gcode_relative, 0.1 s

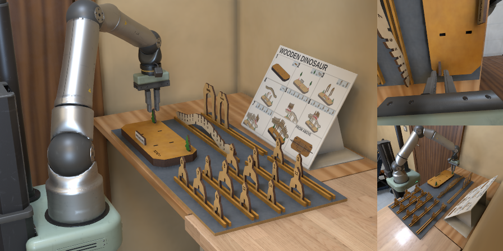R 423 421 88, 0 0 -100, -100 0 0, 15. Base. Camera -283 -1441 750, 38 86 -34, 91 -42 -3

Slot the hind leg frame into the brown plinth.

G91 G1 X7.5 Y-0.3 Z13.5 A0.8 B-0.1 C0.0 S15.5
